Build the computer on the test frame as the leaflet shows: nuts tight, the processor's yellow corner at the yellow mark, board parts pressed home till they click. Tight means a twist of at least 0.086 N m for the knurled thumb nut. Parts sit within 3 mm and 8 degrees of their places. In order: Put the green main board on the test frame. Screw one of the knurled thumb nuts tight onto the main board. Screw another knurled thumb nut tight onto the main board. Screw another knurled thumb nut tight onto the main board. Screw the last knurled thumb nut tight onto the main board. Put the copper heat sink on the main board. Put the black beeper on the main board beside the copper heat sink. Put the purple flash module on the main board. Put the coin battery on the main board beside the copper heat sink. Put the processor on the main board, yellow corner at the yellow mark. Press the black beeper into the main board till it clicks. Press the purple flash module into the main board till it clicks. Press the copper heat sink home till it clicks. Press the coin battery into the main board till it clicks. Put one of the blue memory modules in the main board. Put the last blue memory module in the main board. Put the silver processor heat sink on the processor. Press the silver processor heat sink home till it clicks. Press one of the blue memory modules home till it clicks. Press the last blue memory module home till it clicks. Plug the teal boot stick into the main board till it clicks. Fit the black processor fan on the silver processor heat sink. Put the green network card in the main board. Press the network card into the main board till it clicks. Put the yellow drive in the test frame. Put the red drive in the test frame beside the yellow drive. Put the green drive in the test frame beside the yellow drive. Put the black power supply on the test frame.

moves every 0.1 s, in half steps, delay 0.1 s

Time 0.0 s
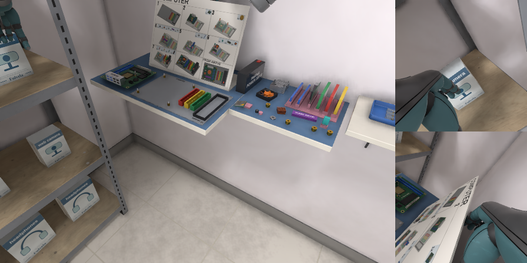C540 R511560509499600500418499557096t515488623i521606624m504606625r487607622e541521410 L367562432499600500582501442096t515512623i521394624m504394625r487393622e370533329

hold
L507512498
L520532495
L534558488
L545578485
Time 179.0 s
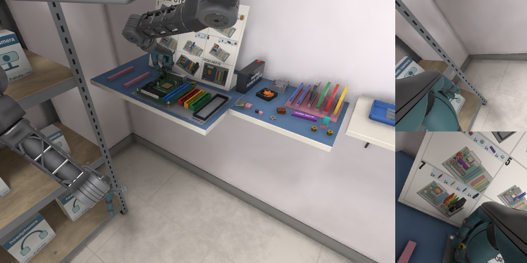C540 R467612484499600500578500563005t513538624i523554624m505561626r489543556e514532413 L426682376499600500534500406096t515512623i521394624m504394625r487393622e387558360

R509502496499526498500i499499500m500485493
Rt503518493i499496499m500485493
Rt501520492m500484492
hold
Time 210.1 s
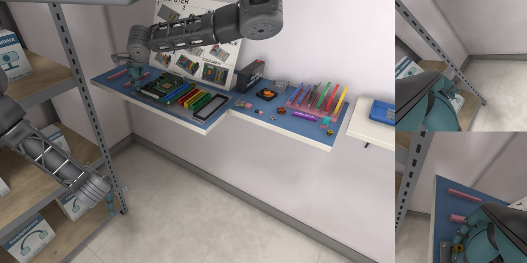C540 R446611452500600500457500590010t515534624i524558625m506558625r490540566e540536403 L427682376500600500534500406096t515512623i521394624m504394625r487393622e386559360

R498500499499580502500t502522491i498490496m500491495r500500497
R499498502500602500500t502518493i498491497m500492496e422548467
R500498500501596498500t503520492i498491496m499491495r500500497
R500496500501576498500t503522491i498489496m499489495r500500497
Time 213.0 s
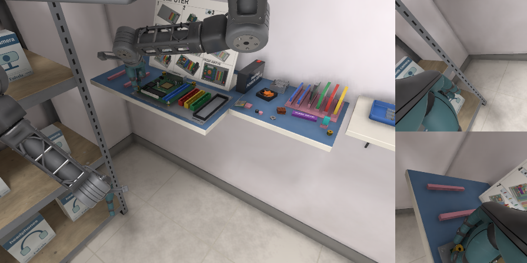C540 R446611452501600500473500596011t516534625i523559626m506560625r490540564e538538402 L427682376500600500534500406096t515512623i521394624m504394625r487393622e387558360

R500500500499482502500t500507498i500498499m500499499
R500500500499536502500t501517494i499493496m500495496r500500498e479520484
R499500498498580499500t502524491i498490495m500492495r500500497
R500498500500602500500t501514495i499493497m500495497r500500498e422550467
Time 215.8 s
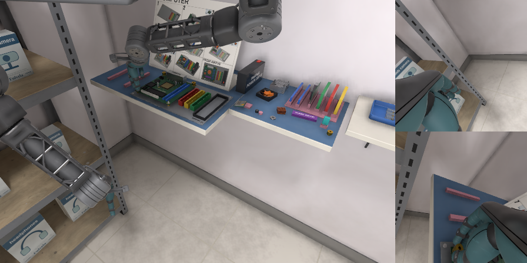C540 R446611451500600500473500596007t515536624i523558625m506559625r490540565e535541399 L427682376500600500534500406096t515512623i521394624m504394625r487393622e387558360

R499496502501596498500t500504499i500498499m500498499r500500501
R501496502501572498500t500497501i500502501m501502501r500500502e434524483
R501498502500516500500t500495501i499504501m501504501r500500502
R501498502500462500500t500495500i499504500m500504500
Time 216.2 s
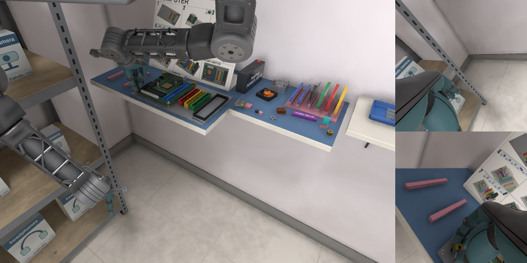C540 R446611452499600500530500595010t515534624i524559625m506560625r490540565e524546395 L427682376500600500534500406096t515512623i521394624m504394625r487393622e387558360

R502500501500418500500e574468524
R501502498500398500500t500505500i501496500m500495500r500500501
R500502500502404501500t501509498i500496499m500496499r500501500e571448537
R501500498501430502500t500504500i500497500m500496500r500500501
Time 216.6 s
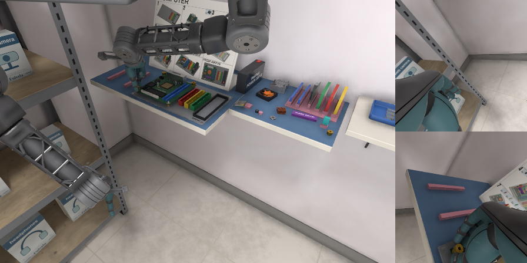C540 R446611452500600500473500596012t515533624i524560625m506561625r490540566e538539401 L427682376500600500534500406096t515512623i521394624m504394625r487393622e387558360

R500500500499484502500t500506498i499498499m500498499r500500499
R498498501498538499500t501516494i499493497m499493497r500500497
R498500499498580499500t502526489i498487495m499489494e444546469
R499498502500602500500t503526489m499489494r500500497
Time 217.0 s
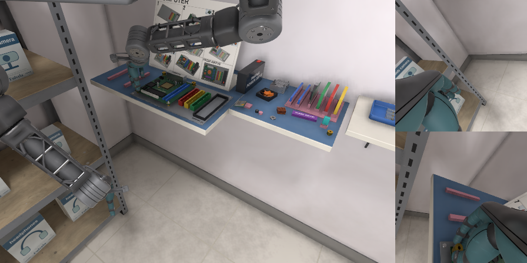C540 R446611451500600499473501596007t515536624i524558625m506558625r490540564e535541399 L427682376500600500534500406096t515512623i521394624m504394625r487393622e387558360

R499496502502596501500t503524490m500489495r500500497
R500496500502576499500e428524481
R502496501501544498500i497488496r500500497
R501498502i497488495m499488494r500501497
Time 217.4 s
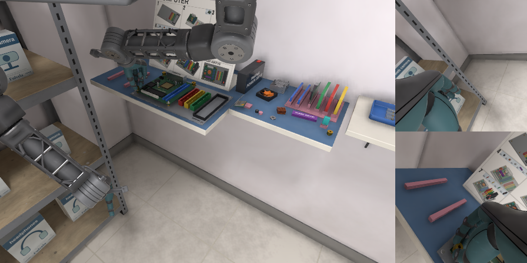C540 R446611451500600500533500594006t515537623i524558625m506558625r490541561e522547394 L427682376500600500534500406096t515512623i521394624m504394625r487393622e387558360

hold
Rr500501497
Rt501518493i498491497m500492496r500500499
R501498502500496500500t500506498i499497499m500497499
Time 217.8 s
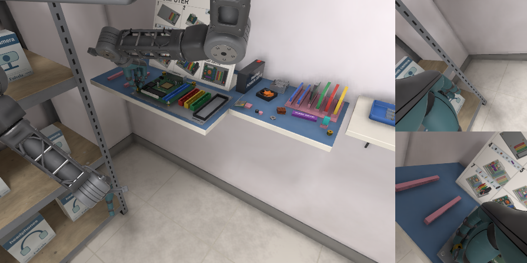C540 R446611451500600500536500593006t516537624i524558625m505557624r490542557e521547394 L427682376500600500534500406096t515512623i521394624m504394625r487393622e387558360

R501498502500488500500t500499500i500501500m500501500r500500502
R501498502500470500500t500497500i500503500m500504500
R501500502500450500500t500497500i500504500m500505500r500500501
R499500502500422500500e572470523
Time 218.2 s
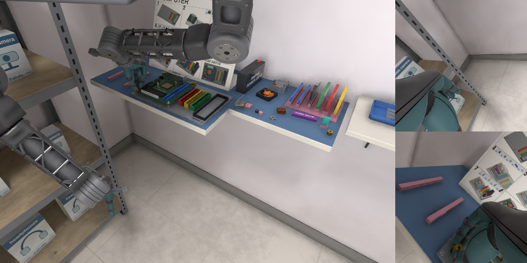C540 R446611452500600500522500598011t516534624i523560625m505560624r490542559e526546396 L427682376500600500534500406096t515512623i521394624m504394625r487393622e387558360

R500502500500400500500t499500501i500496501m501497501r500499507
R501500498499404502500t499499501i500496501m501497501e573448536
R501500498499430502500t499500500i500495500m501496500r500499506
R498500499499484502500t500506499i500497499
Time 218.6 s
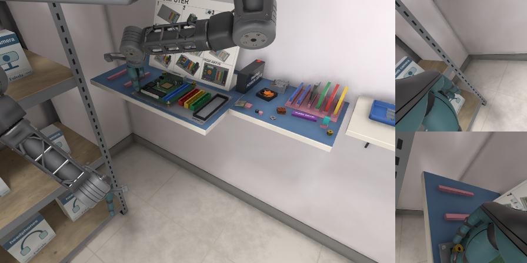C540 R446611452500600500460500592012t515532625i524558626m506559626r490540565e540537402 L427682376500600500534500406096t515512623i521394624m504394625r487393622e387558360

R499502498499538502500t501515495i499493497m500495497r500500499e479524484
R499500498499582502500t501519494i499492497m499494497r500500497
R499498502500602500500t501510497i499495498m500496498r500500498
R499498502500596500500t501502500i499499500m500499500r500500501e415538471
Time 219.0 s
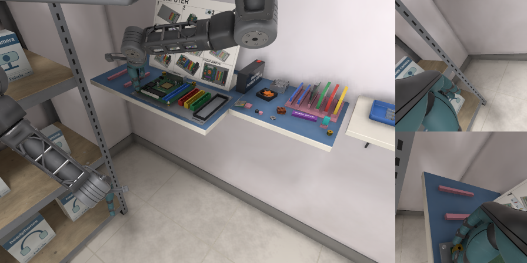C540 R446611452499600500491500600007t514536624i524557625m506558624r490540564e531544396 L427682376500600500534500406096t515512623i521394624m504394625r487393622e387559360

R500498500501572498500t501497501i500502501m500501501
R502498501501518498500t501495500i500504500m500503500r500500502
R500500500501462498500t501494500i500504500m500504500
R502500501500418500500t500496500e574468526
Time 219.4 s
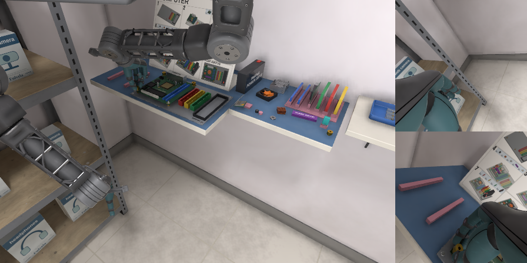C540 R446611452500600500523500597013t515532624i524559626m506560625r490540565e526546395 L427682376499600500534500406096t515512623i521394624m504394625r487393622e387558360

R500500500500398500500t500506500i500497500m500496500
R500500500500406500500t501510498i499495499m500496499e573450538
R499500498499430502500t500506500i500496500m500496500
R500500500499484502500t501508498i499496499m500497499
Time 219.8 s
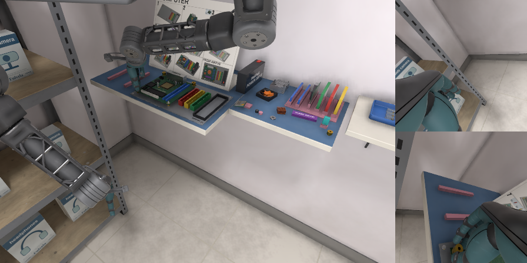C540 R446611452501600500461500592010t515534624i524558625m506559625r490540566e540537402 L427682376500600500534500406096t515512623i521394624m504394625r487393622e387559360

R499498502499538502500t502518494i499491497m499493497r500500497
R498500499499582502500t502524490i498488495m499490495e445544467
R499498502500602500500t502517494i498492497m500493497r500500498
R499498502501596498500t501504499i499498499m500498499r500500501
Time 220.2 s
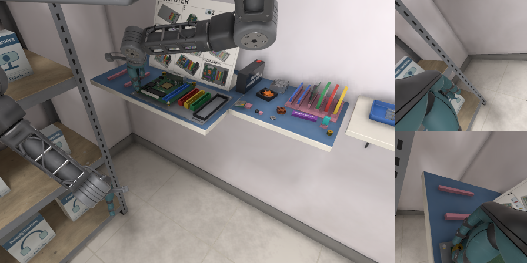C540 R446611451499600499491501600006t515537624i524556625m506558625r490540563e531544396 L427682376500600500534500406096t515512623i521394624m504394625r487393622e387558360

R499496502501570498500t500497501i500502501m501502501r500500503
R501498502502516499500t500495500i500504500m500504500e485502500
R501500502502462501500t500494500i500505500m500505500r500500501
R502500501500420500500
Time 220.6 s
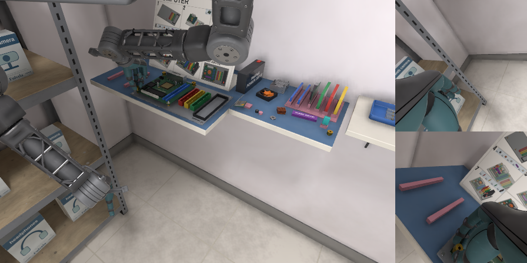C540 R446611452500600500523500597013t515532624i524559625m506561625r490540566e526546395 L427682376500600500534500406096t515512623i521394624m504394625r487393622e387558360

R500500500500398500500t500505500i500496500m500496500e584454535
R499500498500404500500t501509498i499495499m500496499
R500500500500430500500t500505500i500495500m500496500r500500501
R500500500499484502500t500506498i499498499m500499499r500500501
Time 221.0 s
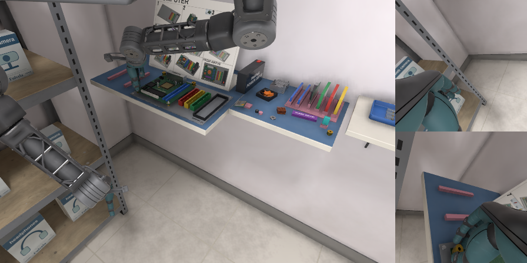C540 R446611451501600500460500592010t515534624i524558625m506559625r490540565e540538401 L427682376500600500534500406096t515512623i521394624m504394625r487393622e387558360

R499500502499538502500t501515495i499493497m500494497r500500498e479520486
R500500500499580502500t502526489i498489495m499490495r500500497
R499498502500602500500t502520492i498491496m499491496r500500498e420548466
R501496502501596498500t501506498i499498499m500498499r500500501
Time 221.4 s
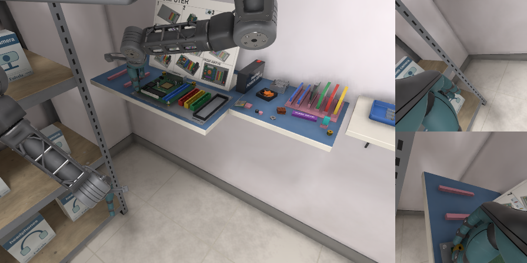C540 R446611451499600500491500600006t515536623i524556624m506559624r490540564e531544396 L427682376500600500534500406096t515512623i521394624m504394625r487393622e387558360

R501496502501570498500t500497501i500502501m501502501r500500503
R503498503501516498500t500495501i500504501m501504501r500500502
R501500502500462500500t500496500i500504500
R502500501500418500500t500497500i500503500m500502500e576468526
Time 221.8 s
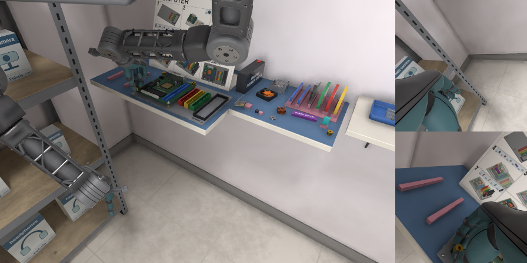C540 R446611452500600500524500597013t515532624i524560625m506561625r490540566e526547394 L427682376500600500534500406096t515512623i521394624m504394625r487393622e387558360

R501502498500396500500t500505500i500497500m500495500
R501500498500404500500t500505500m500495500e575448538
R499500498499428502500i500496500m500495500
R498500499499482502500t500505498i500499499m500499499
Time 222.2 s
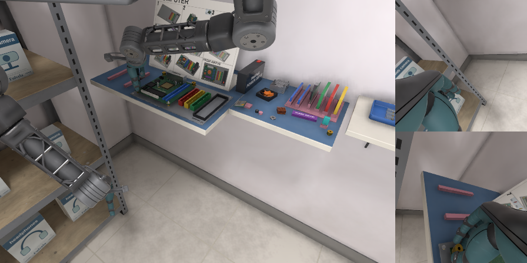C540 R446611452501600500461500592011t516533625i524559625m507559626r490540566e540537401 L427682376500600500534500406096t515512623i521394624m504394625r487393622e387558360

R498500499499536502500t501516494i499494497m499495496r500500497
R498500499500582500500t502526489i498490495m499491494e445544467
R499498502500602500500t502520492i498491497m499491496r500500498
R501496502500596500500t501505499i499498500m500497500r500500501
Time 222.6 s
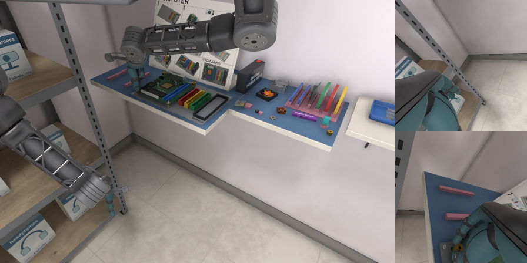C540 R446611451500600499491501600007t515536623i524557624m506559624r490540563e531545396 L427682376500600500534500406096t515512623i521394624m504394625r487393622e387558360

R501496502501572498500t501496501i500503501m501501501r500500503
R501498502502516499500t501494501i500504500m501504500e483502502
R499500502502462499500i500504500r500500501
R502500501500418500500m500502500
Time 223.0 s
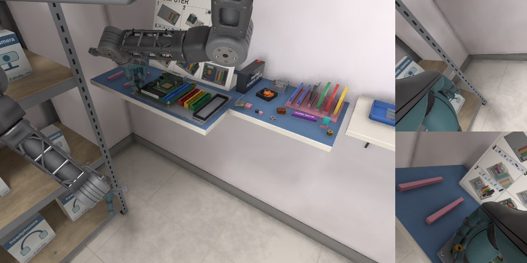C540 R446611452500600500523500597014t516532624i524560625m507561625r490540566e526546395 L427682376499600500534500406096t515512623i521394624m504394625r487393622e387558360

R499502498500398500500t499505500i500497501m500496501e586454535
R501500498500404500500
R500500500499428502500i500495500m500495500
R500500500499482502500t500507498i500498499m500498498
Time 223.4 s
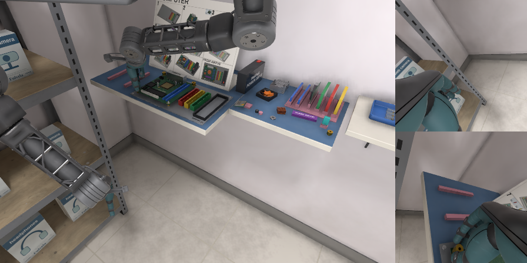C540 R446611452501600500461500592010t515533625i524559626m507559626r490540566e540538401 L427682376500600500534500406096t515512623i521394624m504394625r487393622e387558360

R500500500499538502500t501517494i499494497m499494496r500500497
R498500499498582499500t501518493e442544468
R498498501500602500500t502518493i498493497m499493497r500500497
R499496504500596500500t503520492i498491496m500491496r500500497
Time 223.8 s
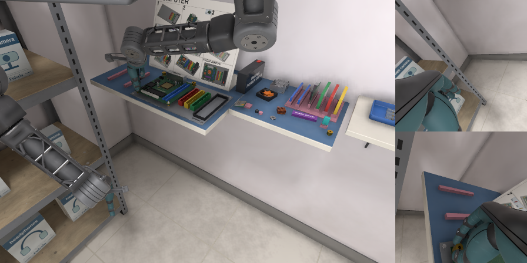C540 R446611451500600499491501600006t515536624i524558625m506558624r490540563e530545396 L427682376500600500534500406096t515512623i521394624m504394625r487393622e387558360

R501496502501576498500t503522490i498490496m500490495e428524481
R501496502501544498500t503523489i498489495r500500497
Rt503525489i498487495m499488494r500501497
hold
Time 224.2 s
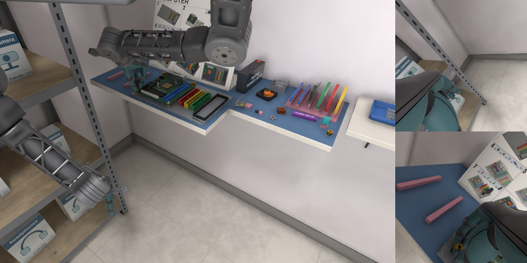C540 R446611451500600499536501593006t515537623i524558624m506558625r490540560e521548393 L427682376500600500534500406096t515512623i521394624m504394625r487393622e387558360

Rr500501498
Rt502519493i497491497m500491496
R501496502502494501500t501506498i499497499m500497499r500499500
R501496504502488501500t500499500i500501500m500501500r500499501
R501498504500472500500t500497500i501503500m500504500
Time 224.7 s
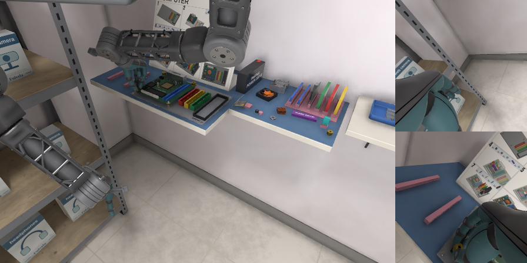C540 R446611452499600500533500594007t515536624i524558625m506558625r490541558e522548393 L427682376500600500534500406096t515512623i521394624m504394625r487393622e387558360

R499498504500450500500t500497500i500504500m500505500
R499500502500420500500t500499499i500503500e572470525
R501502498500400500500t500501500i499497500m500496500r500500508
R501502498500406500500t500507499i499497500m500497500r500500507e573450538
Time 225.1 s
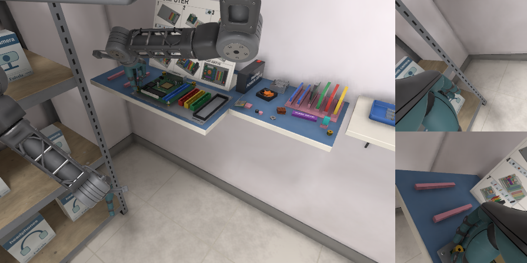C540 R445611452500600500491500600015t516532624i524561625m506562625r490540559e535542397 L427682376500600500534500406096t515512623i521394624m504394625r487393622e387558360

R501502498499430502500t501517495i498493498m500493497r500501503
R498500499499484502500t502526490i498491496m500491495r500500497
R499498502499538502500t502527489i498491496m500491495r500500497
R497498503500582500500i498490496m500491496r500500497e442544468
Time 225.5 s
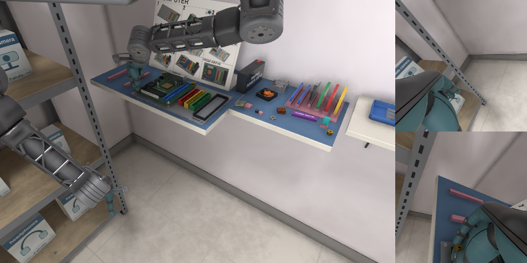C540 R446611451500600500460500592006t517536623i523557624m506558624r490540562e538540399 L427682376500600500534500406096t515512623i521394624m504394625r487393622e387558360

R499498504500602500500t501519493i499493498m500493497
R499498504500596500500t500506498i500497499m500497499r500500501
R501498502500572500500t500499500i500501500m500501500e432522482
R501498502500518500500t500497500i500503500m500502500
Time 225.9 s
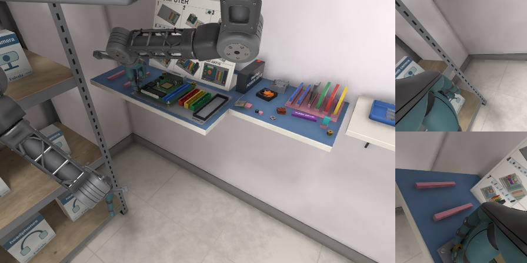C540 R446611452500600500522500597007t516535624i524557624m506558624r490540561e523548393 L427682376500600500534500406096t515512623i521394624m504394625r487393622e387558360

R501498502500464500500
R500500500500420500500e572470523
R499502498500398500500t499500500i500499501m500498501r500500504
R501502498500404500500
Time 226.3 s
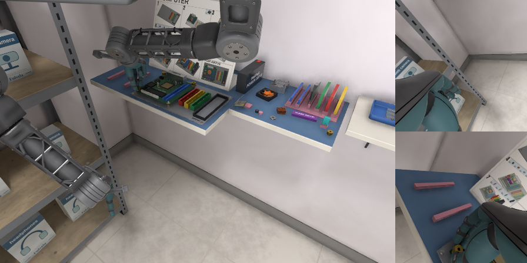C540 R445611452500600500491500600013t516532624i523560624m506560624r490540563e534542397 L427682376500600500534500406096t515512623i521394624m504394625r487393622e387558360

R501502498499430502500i500498501m500497501r500500503e550460532
R498500499499484502500t500506498i500500499m500500499
R498500499499538502500t501518495i499494498m499494497r500500497
R497500497499582502500t502521493i499492497m499493496e443544464
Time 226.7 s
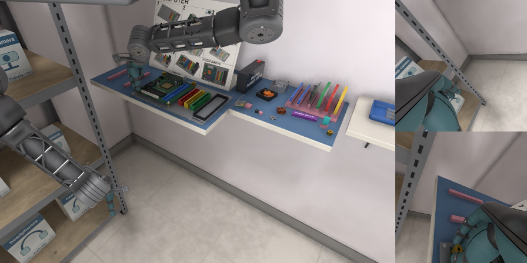C540 R446611452500600500460500592010t515533624i523558625m506558624r490540566e538540399 L427682376500600500534500406096t515512623i521394624m504394625r487393622e386559360

R499498502500602500500t502515495i499494498m500494498r500500498
R499496504500596500500t501503499i500499499m501498499r500500501
R499498502501572498500t500496500i500502500m501502500r500500503
R499498502501518498500t501495500i500504500m500503500e482504499
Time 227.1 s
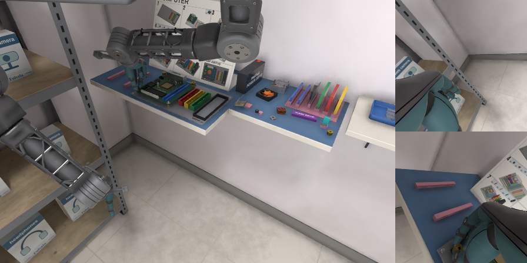C540 R446611452499600500523501597008t514534624i524557624m506558624r490540564e523548392 L427682376500600500534500406096t515512623i521394624m504394625r487393622e387558360

R499498502501464498500
R502500501500420500500t500498500e576468526
R501502498500398500500t500504501i500498501m500497501
R501502498500404500500t500504501i500498501
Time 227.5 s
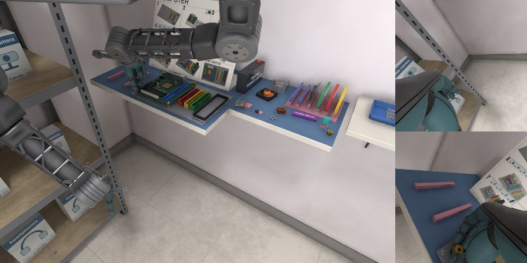C540 R446611452500600500491500600015t515530624i524561625m506560624r490540566e534543397 L427682376500600500534500406096t515512623i521394624m504394625r487393622e387558360

R499500498499430502500i500497501e550460532
R498500499499484502500t500505498i499499499m500498499
R498500501499538502500t501515494i499494497m499494496r500500497
R498500499499582502500t502524491i498490496m499490495e443544464
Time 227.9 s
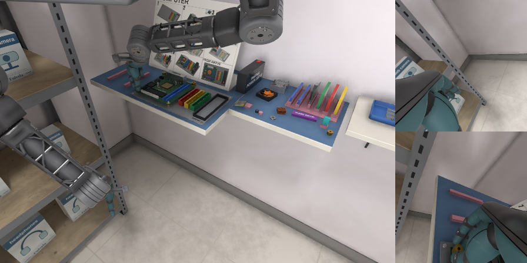C540 R446611452500600500460500592010t515533624i523558625m506558625r490540566e538540399 L427682376500600500534500406096t515512623i521394624m504394625r487393622e387559360

R499498502500602500500t502517494i499493497m500493496r500500498
R499496502500596500500t501504499i500499500m500498500r500500501
R499496502501572498500t500496501i500503501m501502501r500500503e430524482
R499498502502518499500t500494501i500505501m500504501
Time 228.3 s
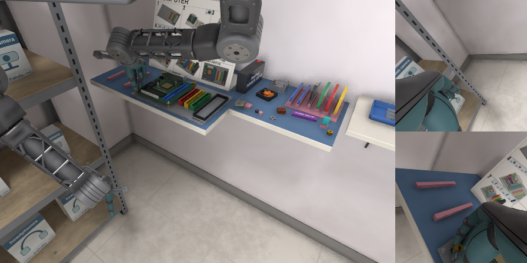C540 R446611452499600499522501597008t515535624i524558625m506558625r490540564e523548392 L427682376500600500534500406096t515512623i521394624m504394625r487393622e387558360

R499498502502464501500m500503500r500500501
R502500501500420500500e574470526
R500502500500398500500t500506500i500495500m500496500
R500502500500404500500t501509498i500496499m500496499r500500499e573450538
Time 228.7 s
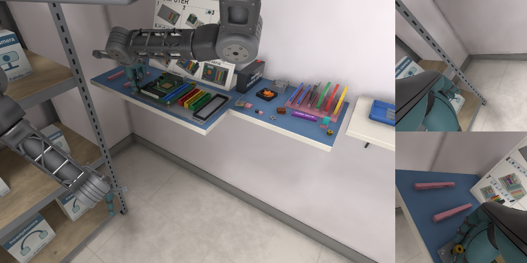C540 R445611452500600500491500600017t515530625i524562625m506561625r490540566e534543397 L427682376500600500534500406096t515512623i521394624m504394625r487393622e387558360

R501500498499430502500t500506500i500496500m500496500r499500500
R500498500499484502500t500508498i499497499m500497498r500500499
R499498502500538500500t500517494i499493498m500492496r500500497
R499500502500582500500t501524490i498490496m499489494e442544468
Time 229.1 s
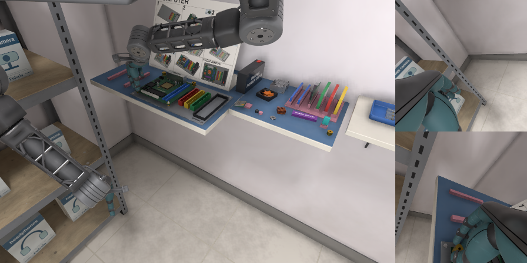C540 R446611452500600500460500592009t516534625i523557625m506559625r490540565e538541398 L427682376500600500534500406096t515512623i521394624m504394625r487393622e387558360

R501498502500602500500t500514495i499495498m499493497
R501498502500596500500t500503499i499500500m500497499r500500501
R503498503501570498500t500497501i500503501m501501500r500500502e432520482
R504498501501516498500t500495501i500505501m501503500
